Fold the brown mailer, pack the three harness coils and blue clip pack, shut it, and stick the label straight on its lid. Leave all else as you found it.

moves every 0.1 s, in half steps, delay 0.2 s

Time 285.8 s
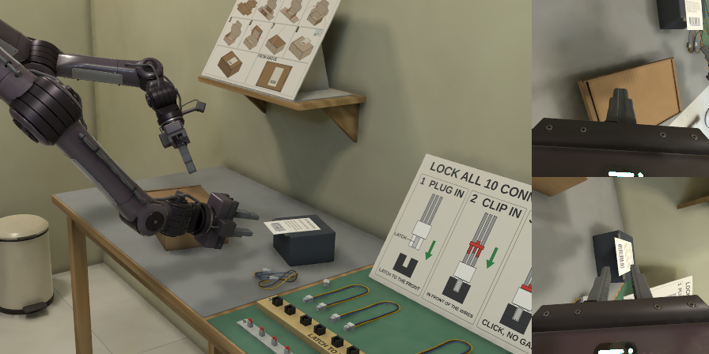C518 R496641598571532562533406510029e408561520 L454633668541584464502460408000e350566691

hold
R525510524
R554522550501498498500
R548522549
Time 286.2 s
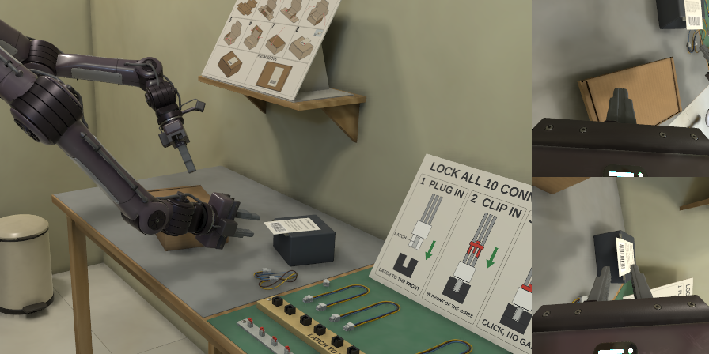C518 R498642599572532562533406510029e409563524 L453632667542584465501461408000e350566691

R526514529
R509504510
R498498499
hold
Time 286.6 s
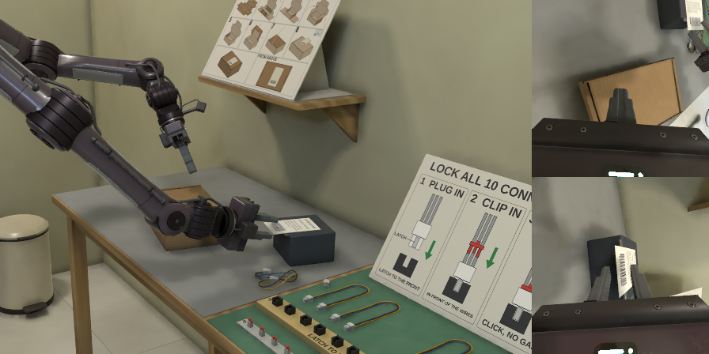C518 R506646607571531563532406511029e407570540 L454633668541584465501460408000e350566691

hold
R497496501499500502471
hold
R496496501
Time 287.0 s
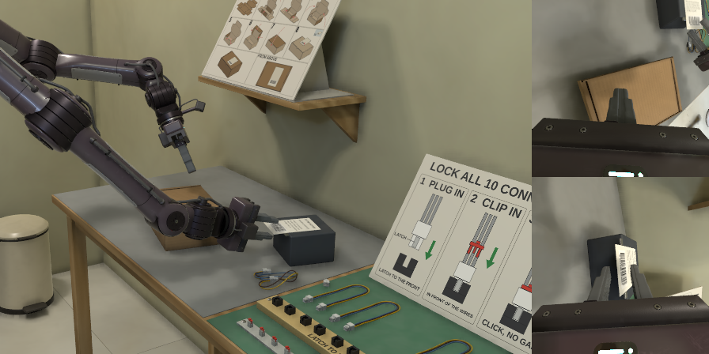C518 R506646607571532563533406511029e407570540 L454632668541584465501461408000e350566691

hold
hold
hold
hold
